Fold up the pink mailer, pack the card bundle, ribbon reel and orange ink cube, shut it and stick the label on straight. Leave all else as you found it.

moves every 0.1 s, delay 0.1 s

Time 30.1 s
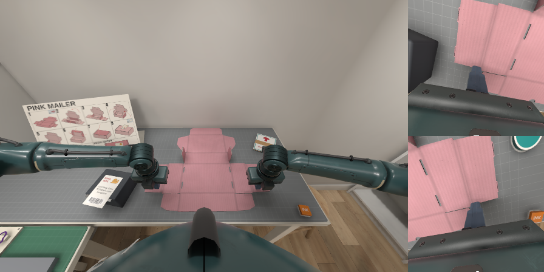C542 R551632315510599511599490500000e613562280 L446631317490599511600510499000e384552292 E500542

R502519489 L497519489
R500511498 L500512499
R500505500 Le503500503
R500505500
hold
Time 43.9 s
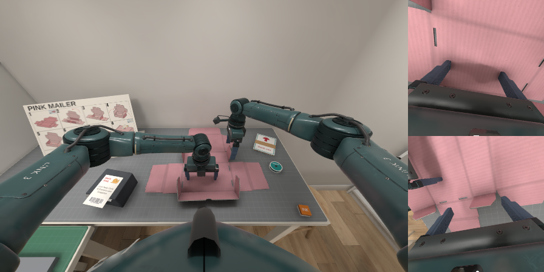C542 R528625362492598483500517598110e573554311 L492637336499600501600501500110e426560312 E500542

hold
hold
hold
R500501496500499500500 L499515498
R500499491499497500500 L499517498
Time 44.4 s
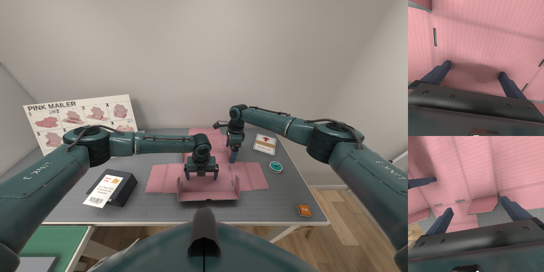C542 R529629361493598483501517599110e573556310 L492637336499600501600501500110e426560312 E500542

R500493490498497500500
R500487490497499500500
R500485487496500500500e510491499
R501484484495500500500e511489499
R501485478494500500500
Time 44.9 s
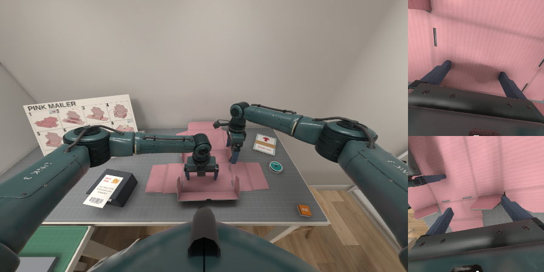C542 R528623357493598482498518598110e577554310 L492637336499600501600501500110e426560312 E500542

R501486474494500500500
R501490470494500500500
R501494469494500500500
R501500469495500499500
R501505470496500499500
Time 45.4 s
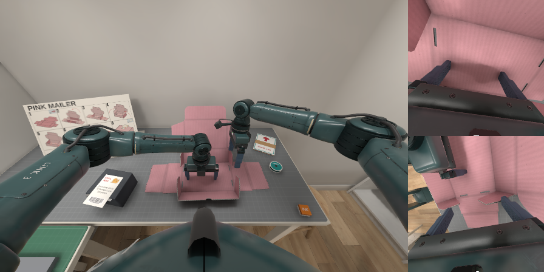C542 R529616344493597475498525597110e586550307 L492637336499600501600501500110e426560312 E500542

R501510476
R501512484497500500500
R501511492
hold
hold
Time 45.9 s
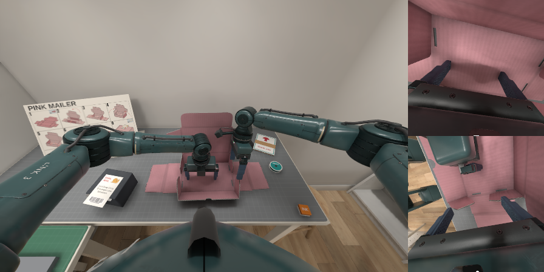C542 R529617334493596474498526596109e591552304 L492637337499600501600501500110e426560313 E500542

hold
R501508499
R501509498 L499514498499501499493
L498499496
L498484493499500499482e490488501
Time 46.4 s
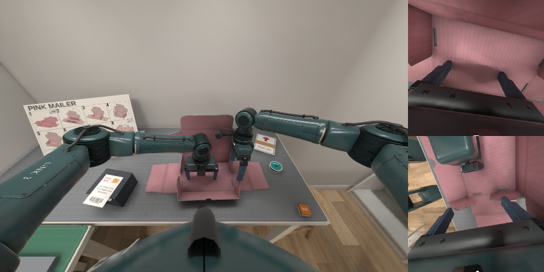C542 R529618333493596474498526596109e591552304 L492637336499600501600501500103e426560313 E500542

L500474486
L501475477500500499480
L500482470
L500486469499499500480
L500487468
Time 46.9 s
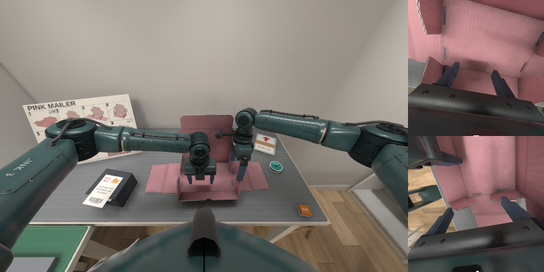C542 R529618332493596474498526596109e591552303 L492626324500600501600500500070e420554312 E500542

L501488468499499500480e497492501
Re496500502 L500491467e498495501
L500496467500500500480
L501504469500500500500
L501512472499499500484
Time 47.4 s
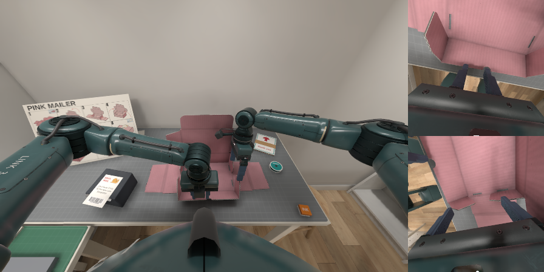C542 R529618332493596474498526596109e591551304 L492621307500600501600500501032e418552312 E500542

L501519484
L500522498
L500513510
L500501517
L500492519
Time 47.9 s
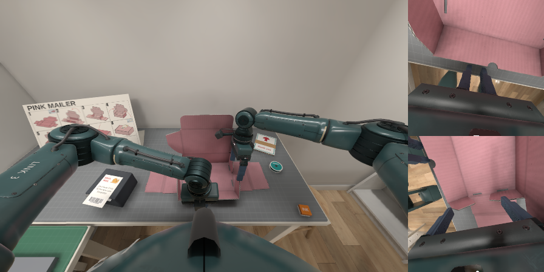C542 R529618332493596474498526596109e591551304 L492629303500600500600500502020e420558311 E500542

R501508500 L500490517
R501509500502500500497 L500493512
R501512501507500500494 L500498506
R501514500509500500500
R501513500509499500492 L497501500501500500497
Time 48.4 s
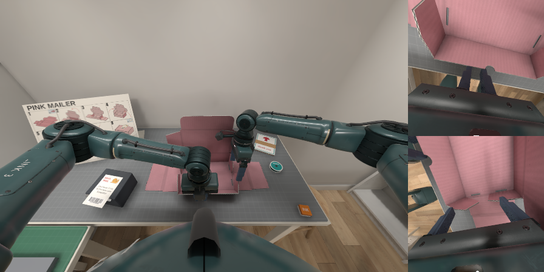C542 R529620333493599484498516599103e594551302 L492625309500600500600500502020e419555312 E500542

R501511502 L481501494501500501500e486493497
R501512503500500499492 L462501489501500502497
R501512504 L451501491501500503500
R500512504500500500492 L449501496501500503500
R501512505501500500500 L450501501501500503500
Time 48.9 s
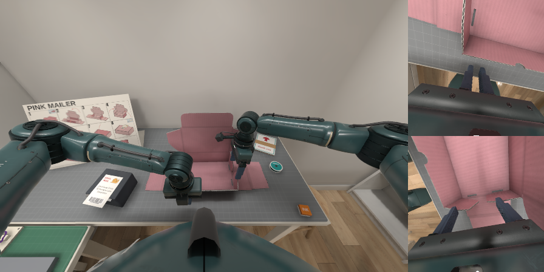C542 R529620335493599487498513599079e594551302 L473625305497600502600503502014e403552306 E500542

R501511504501500500492 L450501505501500502495
R501512505502500499500 L454502515501500502500e464488476
R501511504503500499493 L458503526502500503500
R501512505504500500500 L463504534502500503500
R501512505505500500496 L465504538501500503500
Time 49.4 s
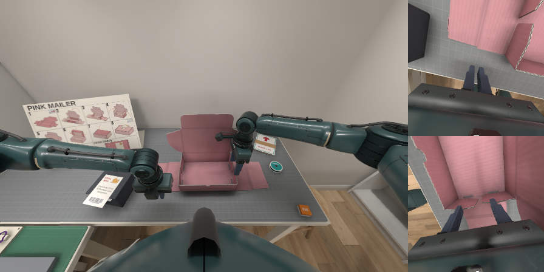C542 R529621337493599491498509600062e593552302 L452626312494600505600506502009e387547296 E500542

R501513504506500500500 L466504540501500503500
R501513502506500500500 L466505540502500503491
R501513500504500500500 L467505540
R501513499 L467507539501500502500e499497499
L472515534501500502500
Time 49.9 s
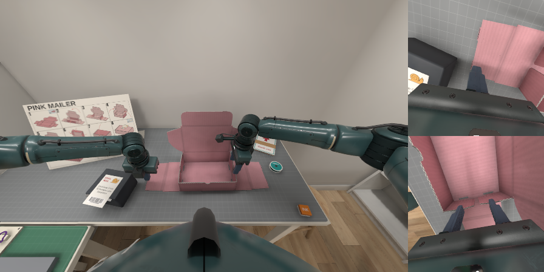C542 R529621339492600502498498600057e596552301 L432629334489599507599510502000e382546291 E500542

L479523526501500502500
L489524515
L496517506
L500509501
hold
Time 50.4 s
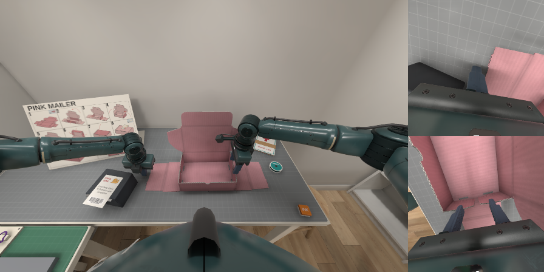C542 R529621339492600502498498600057e596552301 L426637342488599508599512502000e384549293 E500542

hold
R501513498498500499492 L505503502500501500500
R501514497 L510502503501501500500
L514502504
L514502504501501499500
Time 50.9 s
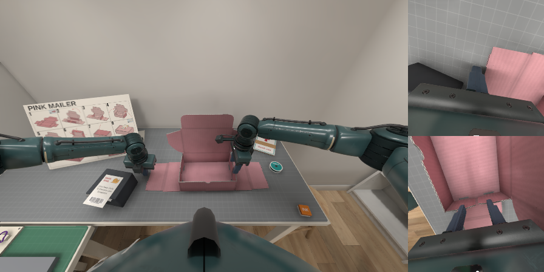C542 R529622339493600501498499600048e595552301 L428637342487599509599513502000e385549294 E500542

L510501503501501497500
L506499502500500496500
L503496501500500495500
L503493501500500495500
L504491501500500496500
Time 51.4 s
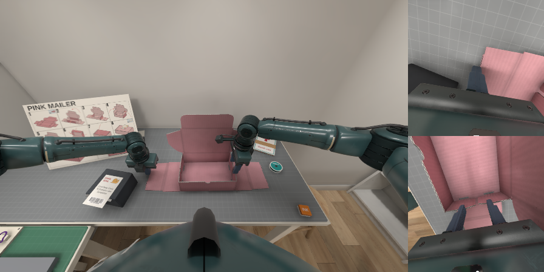C542 R529622339493600501498499600048e595552301 L430636343492599509600508501000e385550293 E500542

L505490501
L506489501
L507489501
L508489501e501493502
R501511498499500500500 L510488501e502493503
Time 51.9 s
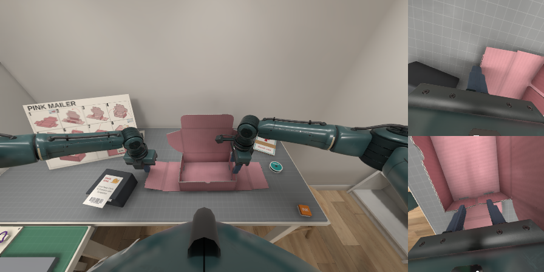C542 R529622339493600501498499600048e595552301 L431631343494599509600506501000e383548292 E500542

L512488501e502494503
L514489500e502495503
L516489500
L516490500
L513495500
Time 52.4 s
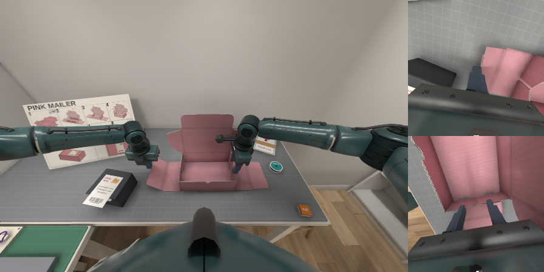C542 R529622339493600501498499600048e596552301 L435625343494599510600506501000e384544294 E500542

L508500500
hold
hold
L495507500
L486513501
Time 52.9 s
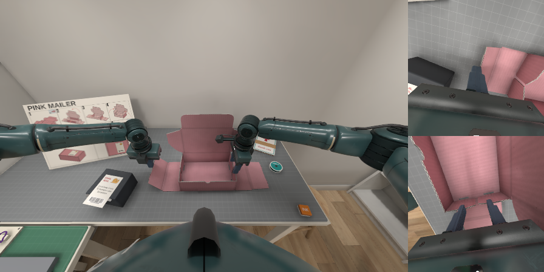C542 R529622339493600501498499600048e596552301 L437623343494599510600506501000e385544295 E500542

L483517501
L485517501500500498500
L487519500500500498500
L489518500500500498500
L493517500500500497500
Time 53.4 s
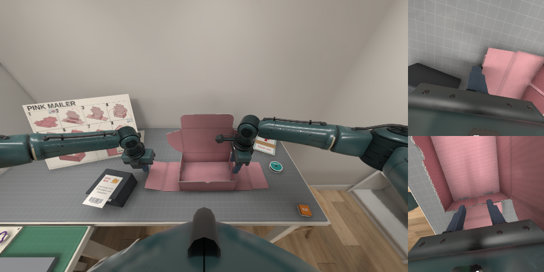C542 R529622339492600501498499600048e596552301 L428633343497600509600503501000e381548291 E500542

L497515501500500497500
L502510501500500498500
L506503501
L507500501
L507499501500500499500
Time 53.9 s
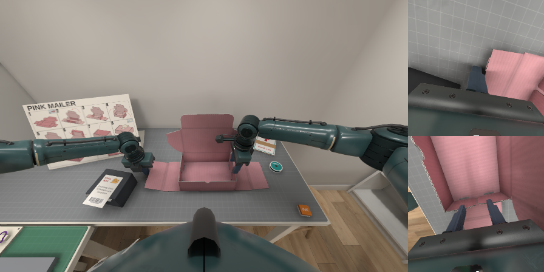C542 R529622339492600501498499600048e595552301 L429637343500600510600500501000e382550290 E500542

L507494501500500493500
L508488500500500487500
L508487500500500484500e488495487
L510489500500500482500
L513488501501500481500
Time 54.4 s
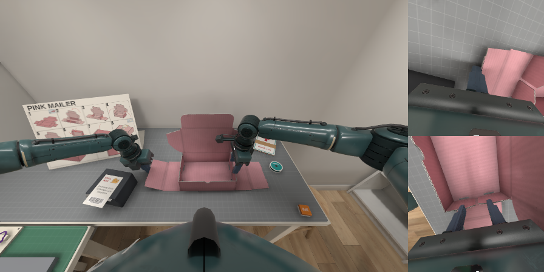C542 R529622339493600501498499600048e596552301 L433632343518598510598482501000e379549287 E500542

L516485501502500481500
L520479502503499482500
L523474502504498483511
L524473501503499489500
L524474501501500496522
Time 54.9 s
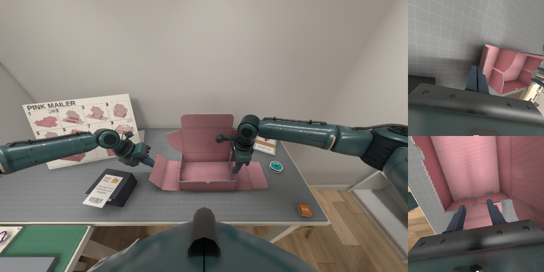C542 R529622339493600501498499600049e596552301 L442621343548586515587451501005e373549280 E500542

L528477501
L530482501500500500517
L532488501e511494517
L533494500499500499519
L532500500499500499500
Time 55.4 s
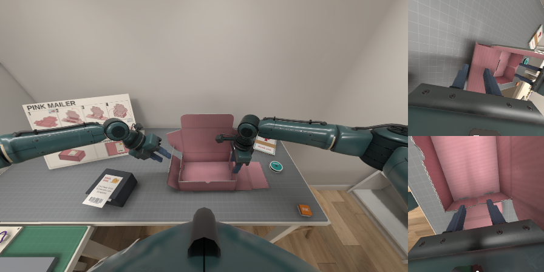C542 R529622339493600501498499600048e596552301 L457611344550585516586450500040e376546284 E500542

L530506501499500498521
L526512502500500497500
L521516503500500496500
L512512502
hold
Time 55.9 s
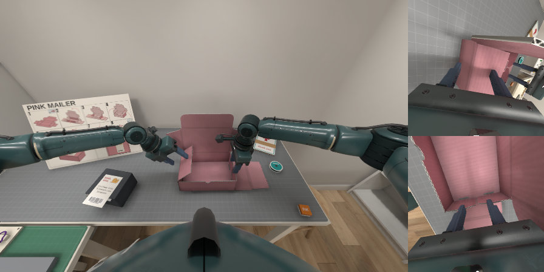C542 R528622339492600501498499600048e595552301 L471616344554583515584445501066e384550292 E500542

hold
hold
L505508500502499507496
L509513499504498513489
L510515499506497515500
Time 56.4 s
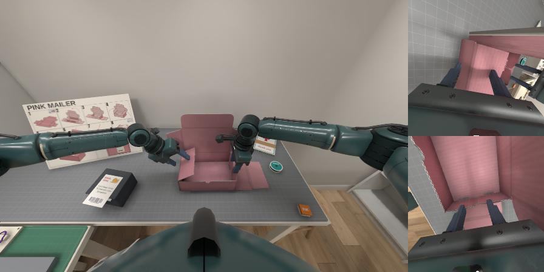C542 R529622339493600501498499600048e596552301 L472617344549585518587450501060e385550293 E500542

L506515500508496515493
L503515500509496515500e517498514
L500515501509497515492e518501513
L499516501510497514500e518504512
L500518501510498513490
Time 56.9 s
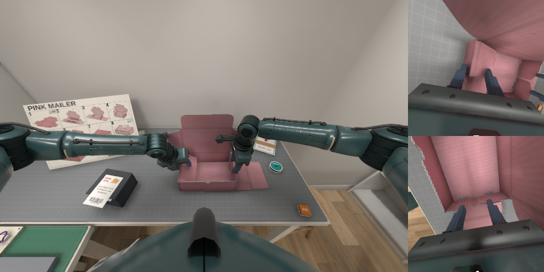C542 R529622339493600501498499600049e596552301 L474625344521591536597477501041e395550302 E500542

L498520501510498513500
L500520501510499512500
L500517501512499511500
L500513501512499509500
L501507500508500505500
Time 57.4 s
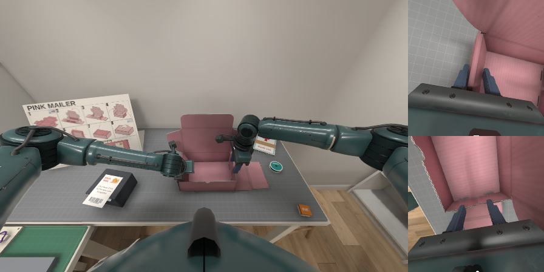C542 R528622339492600501498499600049e595552301 L472631344502584554600497501032e403554306 E500542

L500504500503500502490
L498501500500500500491
L496500500499500500490
L496499500499501500490
L495499500499501500490
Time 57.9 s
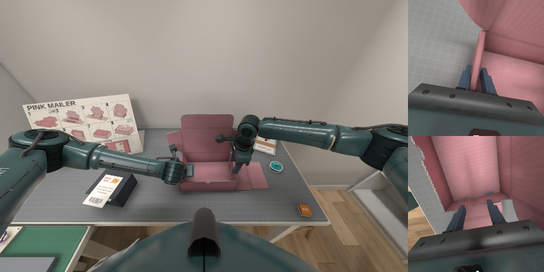C542 R529622338493600501498499600049e596552301 L470632344499582558600500502015e404556305 E500542

L498499501
hold
hold
L499500501500500500494
hold
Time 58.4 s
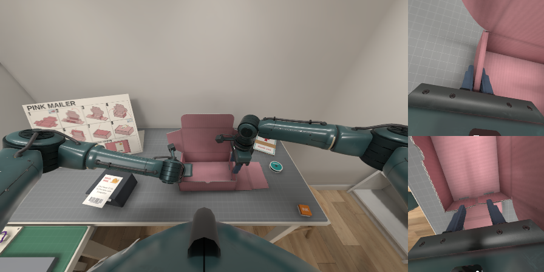C542 R529622338492600501498499600049e595552301 L470632344500582557600500501011e403556305 E500542

L500500501500500500500
hold
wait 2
L501503501
L501507501
L501511501e502503500
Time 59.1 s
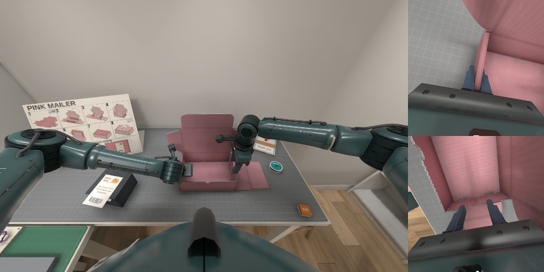C542 R529622339492600501498499600049e595552301 L470632344498582557600501502009e403557305 E500542

L501515501
L501520500
L500523500
L501523500
hold
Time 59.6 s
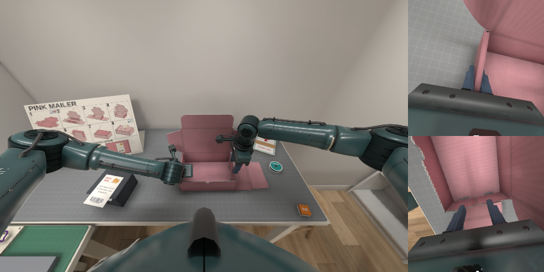C542 R529622339492600501498499600049e595552302 L470633345498581558600501502009e404557306 E500542

L501522500
L501521500
R496510498 L501514500
R493507498499501499500 L501508500
R494500498500508500500 L501506500
R500492499501515500500
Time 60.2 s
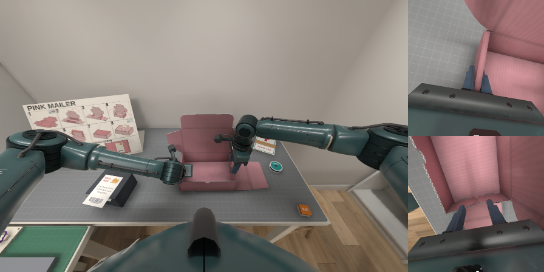C542 R527621338493600501502499600049e594552301 L470633344499582557600501502009e403557305 E500542

R509487501502518500500
R515486502502518500500
R519492502502519500500e516492490
R521497503502519500500
R522500502502518500500
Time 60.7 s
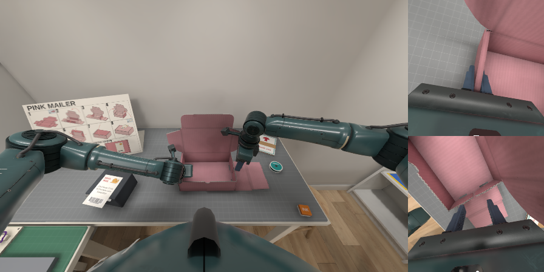C542 R534616338495600507535495594049e601549297 L470633344499582557600501501009e403557305 E500542

R522502502502518500493
R522503502502518500500
R522504502502518500487
R522506501502518500500
R522508502502518500482
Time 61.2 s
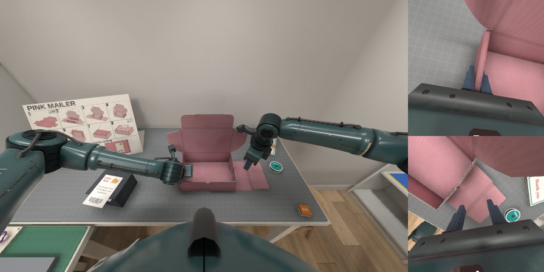C542 R545617339498599512561492579049e606549292 L470633344499582557600501501009e403557305 E500542

R521509502502519500500
R520509502502519500484
R520510502502518500500
R521510502502518500495
R520510502502518500500e507499492
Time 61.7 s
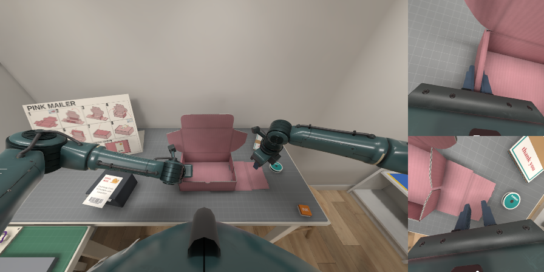C542 R557622339503599516585489551020e612551285 L470633344499582557600501501009e403557305 E500542

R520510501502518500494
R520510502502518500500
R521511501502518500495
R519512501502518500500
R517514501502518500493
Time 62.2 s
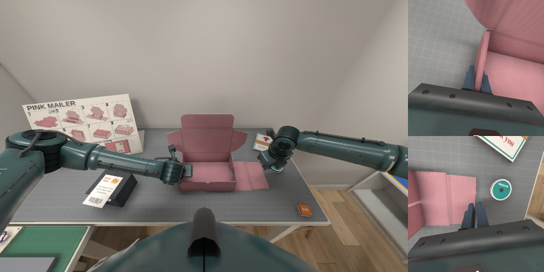C542 R567627339509598518597488520007e615552281 L470633344499582557600501501009e403557305 E500542

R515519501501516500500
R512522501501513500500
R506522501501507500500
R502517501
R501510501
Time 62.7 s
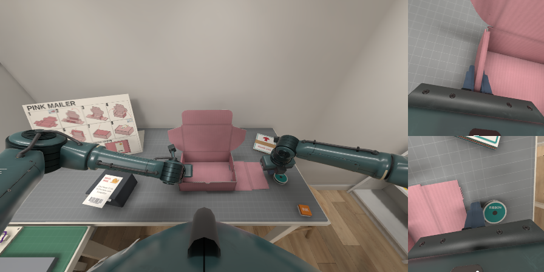C542 R572637340512598518599488501000e615556281 L470633344499582557600501501009e403557305 E500542

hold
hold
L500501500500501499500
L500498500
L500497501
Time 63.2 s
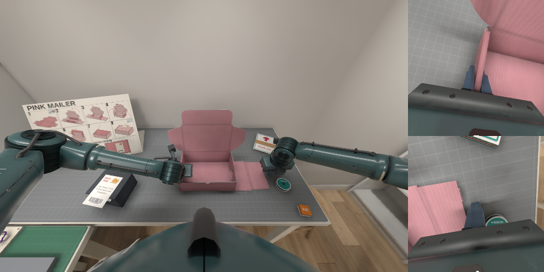C542 R573638340512598518599488501000e615556280 L470633344500582557600500501009e403557305 E500542

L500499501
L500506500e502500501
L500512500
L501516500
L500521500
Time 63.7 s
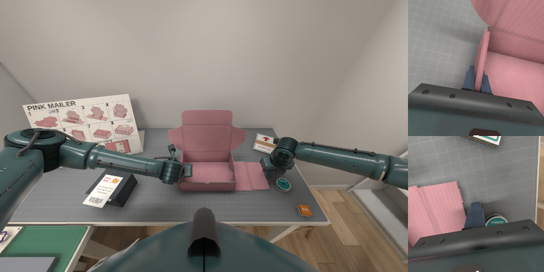C542 R573638340512598518599488501000e615557281 L470633345500582557600500500009e403556306 E500542

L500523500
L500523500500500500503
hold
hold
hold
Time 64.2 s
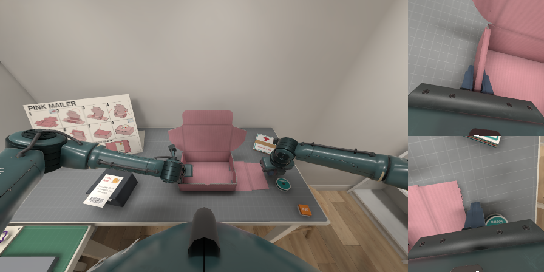C542 R573638340512598518599487501000e615557281 L470634345501583555600499500013e403556306 E500542

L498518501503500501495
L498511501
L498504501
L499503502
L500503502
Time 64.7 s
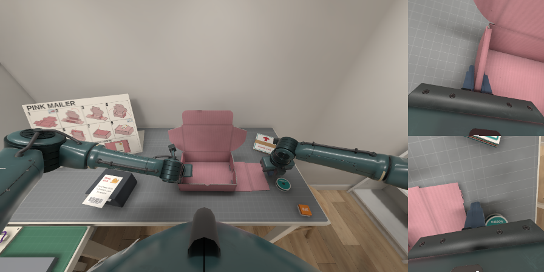C542 R572637339512598517599488501000e615556281 L470634344500584555600500500009e403556305 E500542

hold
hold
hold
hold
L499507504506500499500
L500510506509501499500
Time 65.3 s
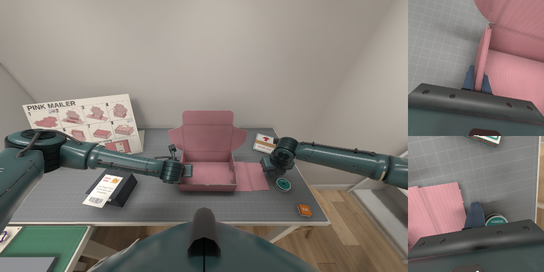C542 R573638339512598517599488501000e615556281 L470634344500583556600500500009e403557305 E500542

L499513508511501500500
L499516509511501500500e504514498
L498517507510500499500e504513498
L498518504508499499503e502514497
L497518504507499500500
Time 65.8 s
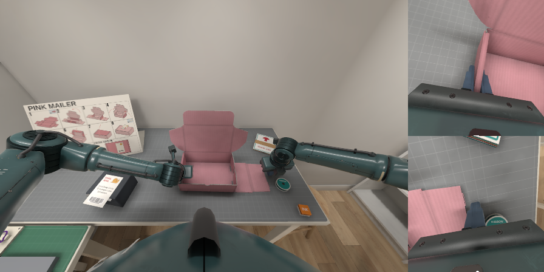C542 R572638340512598518599488501000e614557281 L470633346502579562600500497009e403557306 E500542

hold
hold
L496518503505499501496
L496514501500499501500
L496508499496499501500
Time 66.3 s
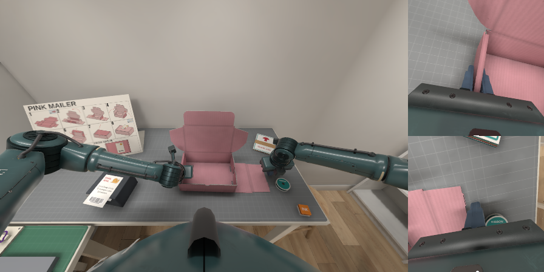C542 R572638340512598518599488501000e614557281 L471633346502578563600499497011e403557306 E500542

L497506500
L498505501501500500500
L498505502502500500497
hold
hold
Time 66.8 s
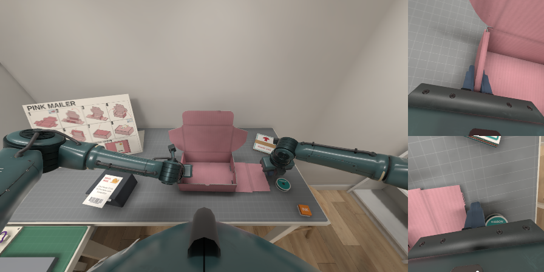C542 R572638339512598517599488501000e614557281 L470633345502581558600500498009e403556305 E500542

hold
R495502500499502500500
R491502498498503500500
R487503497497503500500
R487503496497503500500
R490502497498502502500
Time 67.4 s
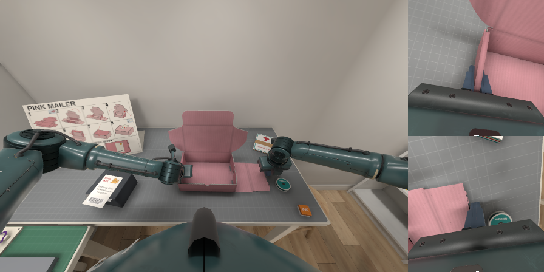C542 R569638338514598514599487497000e612558283 L470633345501581558600500498009e402556305 E500542

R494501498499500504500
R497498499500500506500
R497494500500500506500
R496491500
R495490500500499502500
